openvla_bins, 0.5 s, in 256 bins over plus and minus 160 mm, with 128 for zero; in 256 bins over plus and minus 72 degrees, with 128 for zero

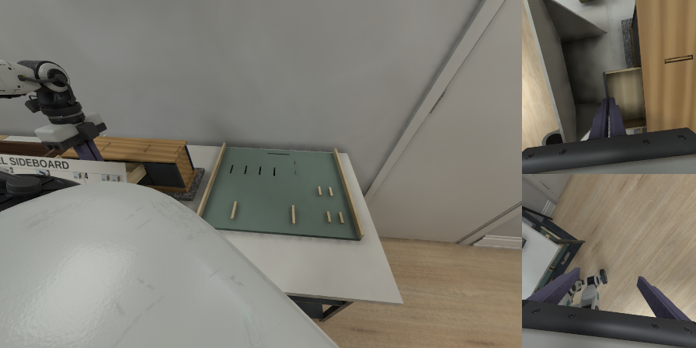R 455 277 63, 0 71 71, 37 66 -66, 128. L -462 5 551, -1 81 58, 9 -58 81, 4. Base. Head 43 45. Camera 1361, 0 -71 -71

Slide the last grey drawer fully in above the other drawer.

128 128 128 128 128 128 255 130 117 143 131 128 128 0 128 128 128 128 128
